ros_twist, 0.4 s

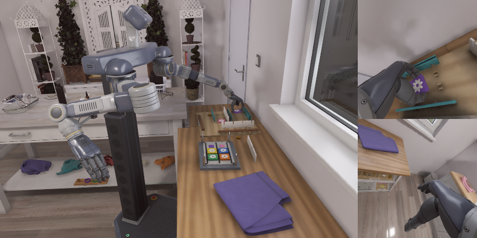R 140 -525 255, 0 0 -100, 96 -27 0, 96, tips 15 -12 123, 21 106 124, 4 106 125, -13 107 122, -28 104 102. L 454 659 63, 0 0 -100, -82 -57 0, 47, tips 15 -15 124, 23 -77 125, 6 -77 125, -10 -41 57, -21 -40 52. Base. Camera 716 -1077 755, -36 84 -40, 93 37 -5

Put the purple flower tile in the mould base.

right_twist: {linear: {x: 0.000, y: 0.000, z: 0.000}, angular: {x: 0.00, y: 0.00, z: 0.00}}
right_gripper: {position: 0.096}
right_thumb: {thumb_x: 0.000, thumb_y: 0.000, thumb_z: 0.000}
right_index: {index_x: 0.000, index_y: 0.000, index_z: 0.000}
right_middle: {middle_x: 0.000, middle_y: 0.000, middle_z: 0.000}
right_ring: {ring_x: 0.000, ring_y: 0.000, ring_z: 0.000}
right_little: {little_x: 0.000, little_y: 0.000, little_z: 0.000}
left_twist: {linear: {x: -0.027, y: -0.241, z: 0.056}, angular: {x: -0.01, y: -0.01, z: -0.15}}
left_gripper: {position: 0.033}
left_thumb: {thumb_x: 0.000, thumb_y: 0.000, thumb_z: 0.000}
left_index: {index_x: 0.000, index_y: 0.000, index_z: 0.000}
left_middle: {middle_x: 0.000, middle_y: 0.000, middle_z: 0.000}
left_ring: {ring_x: 0.001, ring_y: -0.004, ring_z: -0.002}
left_little: {little_x: 0.000, little_y: 0.000, little_z: 0.000}
cmd_vel: {linear: {x: 0.000, y: 0.000}, angular: {z: 0.000}}
